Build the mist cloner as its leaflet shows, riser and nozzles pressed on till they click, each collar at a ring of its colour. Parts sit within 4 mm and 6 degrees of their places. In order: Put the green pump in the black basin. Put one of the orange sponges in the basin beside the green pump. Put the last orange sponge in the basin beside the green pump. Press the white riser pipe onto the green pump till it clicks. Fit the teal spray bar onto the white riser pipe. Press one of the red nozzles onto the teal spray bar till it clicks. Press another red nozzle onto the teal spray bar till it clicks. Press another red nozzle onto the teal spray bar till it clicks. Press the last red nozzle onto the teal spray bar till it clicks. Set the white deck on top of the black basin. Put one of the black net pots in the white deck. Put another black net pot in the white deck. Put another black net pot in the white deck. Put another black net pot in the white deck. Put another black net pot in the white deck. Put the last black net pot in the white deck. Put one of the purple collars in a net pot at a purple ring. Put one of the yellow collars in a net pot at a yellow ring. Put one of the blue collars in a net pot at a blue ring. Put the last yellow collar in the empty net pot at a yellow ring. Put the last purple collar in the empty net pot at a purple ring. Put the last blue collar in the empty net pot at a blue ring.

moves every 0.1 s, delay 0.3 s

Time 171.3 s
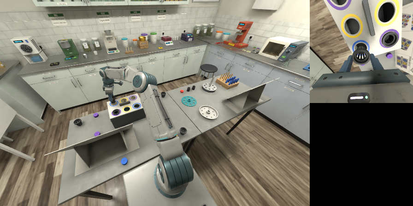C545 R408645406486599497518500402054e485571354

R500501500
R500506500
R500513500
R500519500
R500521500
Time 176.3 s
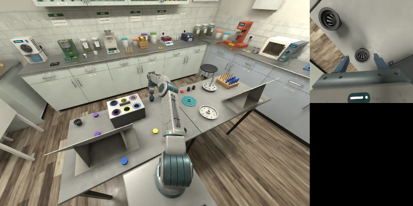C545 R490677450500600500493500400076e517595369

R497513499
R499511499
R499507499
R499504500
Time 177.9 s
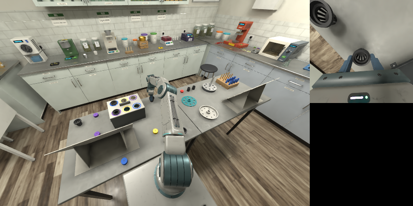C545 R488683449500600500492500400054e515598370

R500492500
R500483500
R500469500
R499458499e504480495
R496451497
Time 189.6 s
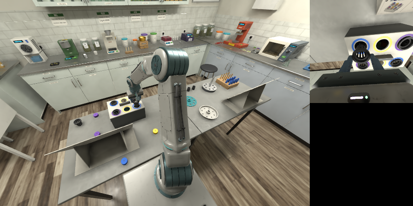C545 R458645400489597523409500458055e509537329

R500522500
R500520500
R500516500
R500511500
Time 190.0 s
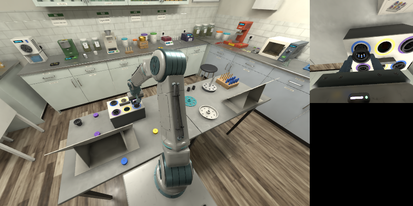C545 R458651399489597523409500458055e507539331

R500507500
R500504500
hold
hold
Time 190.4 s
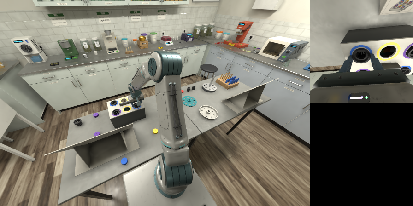C545 R459657400489597523409500458055e505542334

R500500500500500500515
R500500500500500500511
hold
hold
R500499500
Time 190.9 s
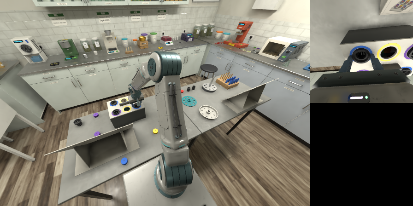C545 R458658400489597523409500458055e505542334

R501492500
R503484498500500500510
R515478493499500499500
R528478487497500499500
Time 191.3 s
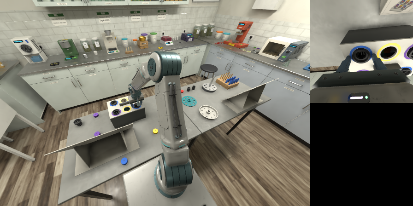C545 R458657400489597523409500458066e505542334

R541488482496500498500
R548500478495500498500
R550508477495500498500e525493488
R550511477494500497500
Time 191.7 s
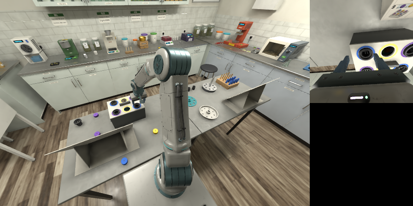C545 R467649396490597521409500458076e510537329

R550513477494500497500
R549514477494500497500
R550515477494501497500
R550514477494501497500
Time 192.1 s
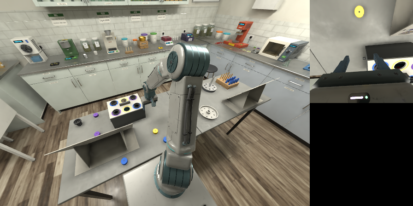C545 R488652386494599514409500458076e520533323

R550514477493500497500
R550514476493500497500
R550514477494500497500
R549514477494500497500
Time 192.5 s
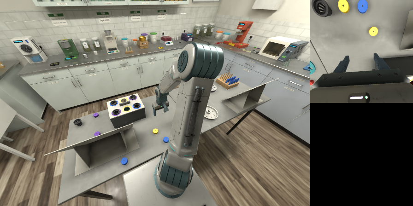C545 R512659375498600504409500458076e530532320

R549514477494500497500
R549514477495500497500e522505500
R546514479495500497500e522506501
R542515481496501498500e519508503
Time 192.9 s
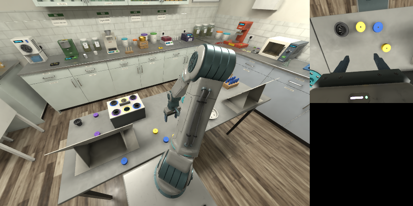C545 R530664367501600496409500458076e535533319

R534516484497501498500
R526515488498500498500
R516514492
R509511496499500499500
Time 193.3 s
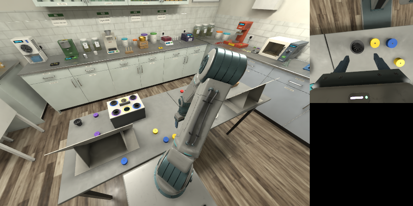C545 R549671358504599490409500459076e544536319

R503506498
R500502500
hold
hold
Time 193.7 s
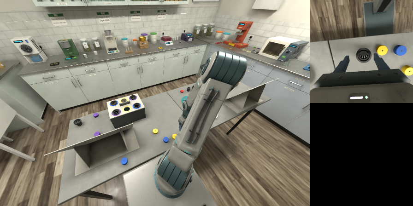C545 R555676355506599488409500459076e548539322

R497504499
R495508499
R495512499
R496514499
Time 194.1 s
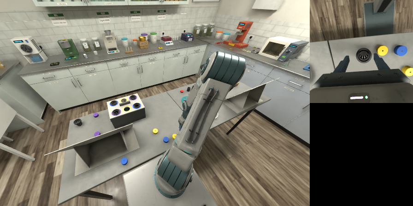C545 R555677355506599488409500459076e548540324

R498511499
R500507499
R500504500
hold
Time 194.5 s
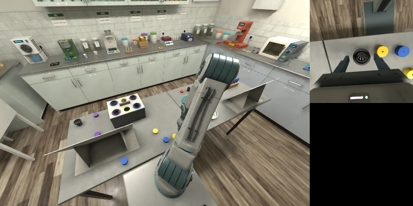C545 R553682354506599488409500459076e548542327

hold
R500499500500500500472
hold
hold
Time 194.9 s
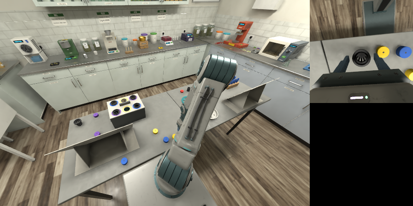C545 R553683354506599488409500459076e548543329

hold
hold
R500500500500500500493
R500500500500500500504
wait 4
R500492500
R500482500
R500470500
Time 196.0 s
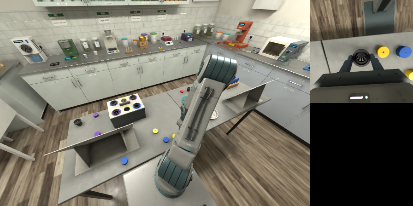C545 R553683354506599488409500459054e548543329

R499461500
R494455501
R486455504
R473463508
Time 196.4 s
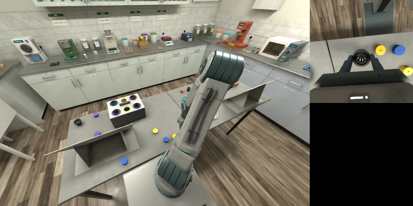C545 R553674355506599488409501459054e547539323

R461473512
R453482515
R450487516
R450490516e489501507
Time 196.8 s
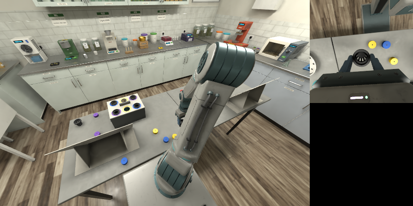C545 R545657357506599488409501459054e538530310

R450492516
R450492516
R450493516
R450493515
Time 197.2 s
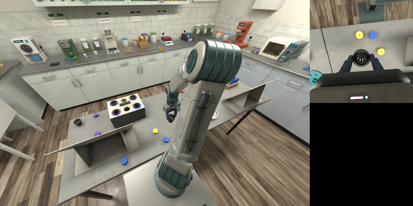C545 R521651364506599487409501459054e530529312

R450493515
R450492515
R450492516
R450492516500499501500
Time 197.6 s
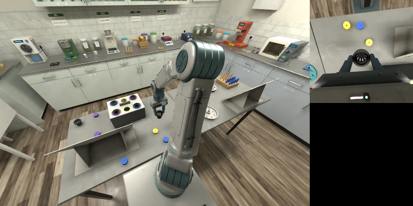C545 R503648370506599487409500459054e526530316

R450493516
R449493515
R449493515
R450492515e480516521
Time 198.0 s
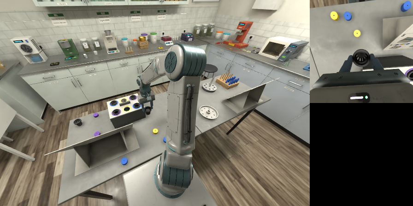C545 R478644377506599487409500458054e517535326

R451493516
R454495515
R457498513
R465502510
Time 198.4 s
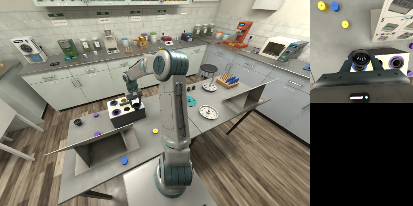C545 R460641383506599487409500458054e510540333

R473507508
R484510505
R493510503
R499506501
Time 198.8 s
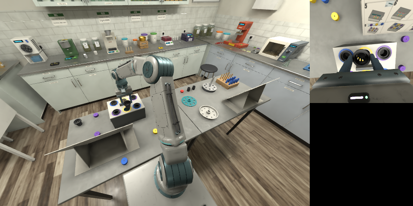C545 R443641388506599487409500458054e500547340

R500502500
hold
hold
R501507500
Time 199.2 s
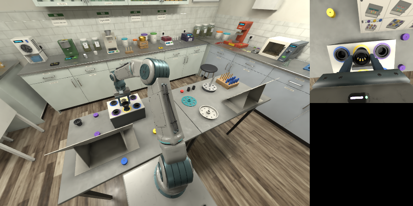C545 R440644389505599487409500458054e497551343

R501514500
R500520500
R500522500
R500520500
R500517500
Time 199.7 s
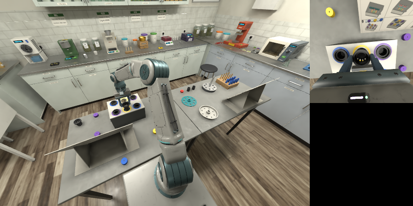C545 R440647389505599487409500458054e496552344

R500512500
R500508499
hold
R500501500
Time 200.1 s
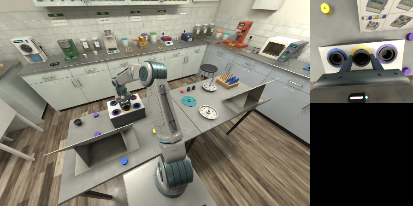C545 R440657389506599487409500458054e495556346

hold
hold
R500500500500500500514
R500500500500500500512
hold
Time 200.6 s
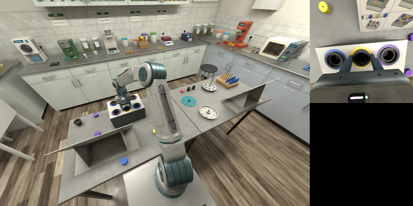C545 R440658389505599487409500458054e495556347

hold
R500496500
R500488500
R495479499502499501510e504492494
R487470498504497502500
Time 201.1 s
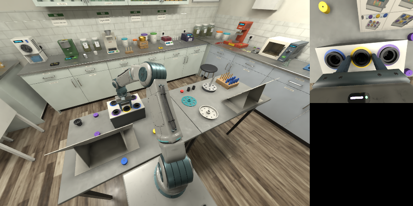C545 R440658389505599487409500458066e495556347

R474471497505496502500
R459480496506495503500
R449492494507494504500
R446500494507494504500
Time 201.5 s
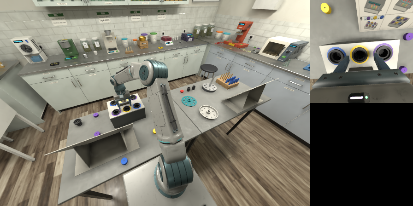C545 R437650389504599490410499456076e495553344

R447505494508493505500
R447510494508493506500
R447512494509492506500
R447513494509492506500e473516498
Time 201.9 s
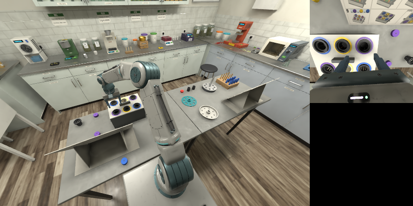C545 R418645387500600500414500449076e486553341

R447513494509492507500
R448513494509492507500
R448513494509492507500
R447513494508493508500
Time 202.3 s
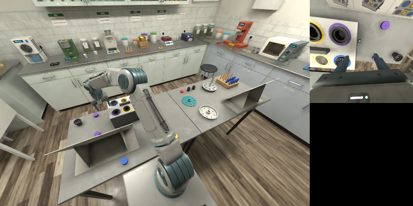C545 R395649384491599511420500439076e474560340

R447513494508493508500
R447514494508492508500
R447515494507492508500
R449517494506493508500
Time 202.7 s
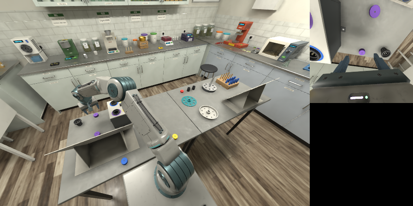C545 R370656381478595522429500430076e458571336

R453519495506494507500
R458522495505495506500
R466523496504496505500
R476523497503497504500
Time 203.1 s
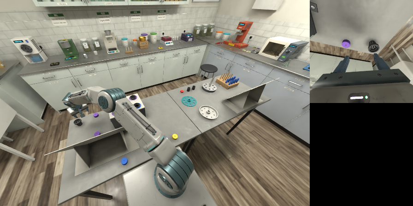C545 R351661378467590527436500423076e449581333

R486520499503497503500
R493516500502498502500
R497510500501499502500
R499505500
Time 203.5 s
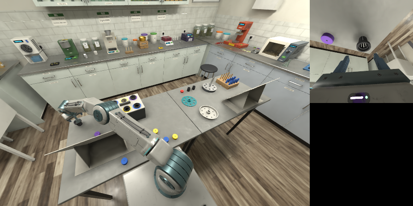C545 R336671376459586530441500420076e440597329

hold
hold
hold
R499504501
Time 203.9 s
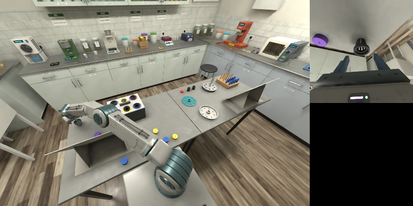C545 R334676376457585531442500418076e438601328

R497509501
R497513500
R498513500
R499510500
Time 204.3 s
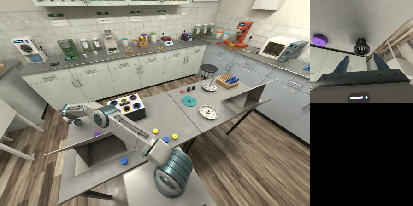C545 R333678376457585531442500418076e438603328

R500507500
R500503500
hold
R500500500500500500472
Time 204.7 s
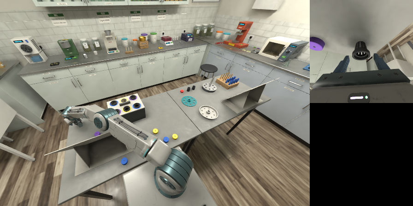C545 R333682376457585531442500418076e437607327

hold
hold
hold
hold
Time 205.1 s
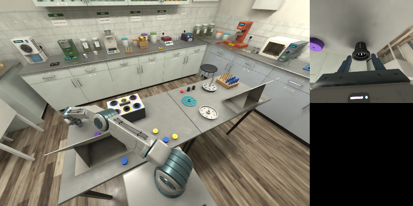C545 R332682376457585531442500418054e437608327

R501500500500500500492
hold
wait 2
R500492500
R500483500
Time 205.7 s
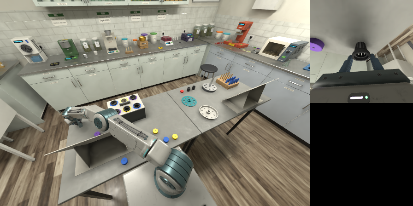C545 R333682376457585531442500418054e437607327

R500469500
R501461501e507478503
R506454503
R512454505500501500500
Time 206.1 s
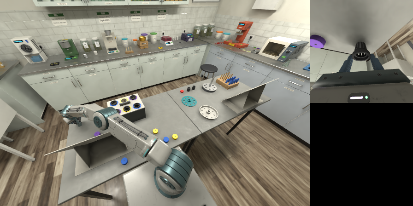C545 R333678376457585531442500418054e437605327

R524459510500502500500
R536469515499503500500
R544477519499503500500
R547482520500503500500
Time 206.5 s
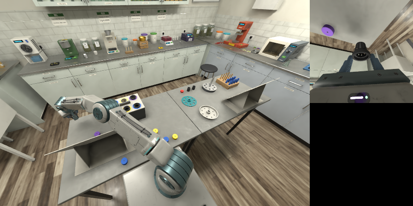C545 R338657378457584532441500419054e444587330

R547485519500504499500
R547487519499504499500e534471510
R548488520499504500500
R548488521500504500500
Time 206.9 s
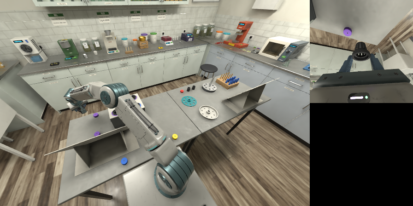C545 R357649387459584534437500422054e458569335

R548488520500504500500
R548489519499504500500
R548489520499504500500
R548488521500504499500
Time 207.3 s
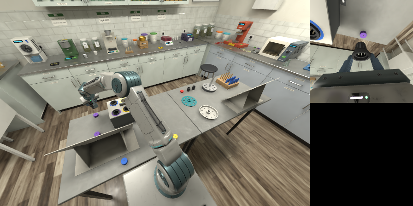C545 R375644394460584536433500426054e469561337

R547488520500504499500
R547489520500503500500e534487503
R548491520500503500500e535489504
R549493521500503500500
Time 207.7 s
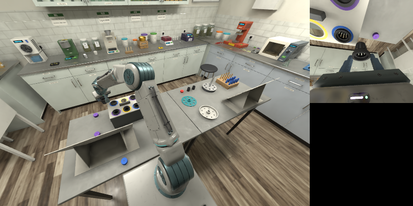C545 R398639404463585538428500430054e485550337

R545498519500503500500
R539505516499503500500
R529512512
R519517508500502500500
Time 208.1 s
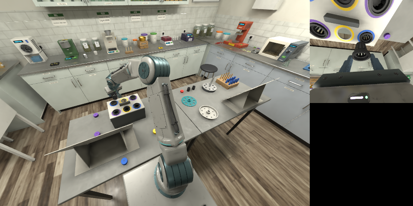C545 R418636412464585540425500434054e499546339

R510517504
R503514501
hold
R500502500
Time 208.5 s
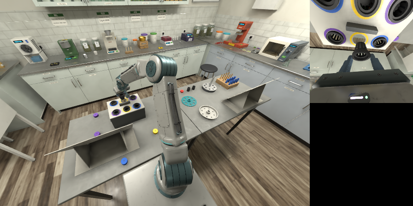C545 R427642416465585540423499436054e503547341

hold
hold
R501507501
R501514501
R500519501
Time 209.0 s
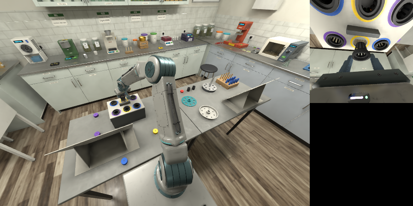C545 R427644416465585540423499436054e502548341

R500521500
R501520500
R500516500
R500511500
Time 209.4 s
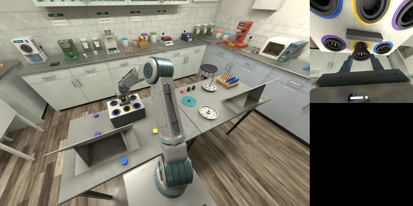C545 R427651416465585540423499436054e500551343

R501508499
R500504499
hold
hold
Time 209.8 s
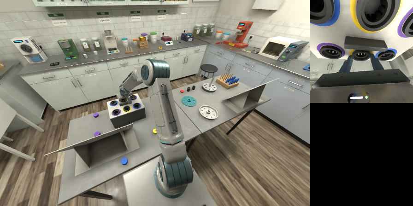C545 R427657416466585540423499436054e497552344

hold
R500500501500500500514
R500500501500500500511
hold
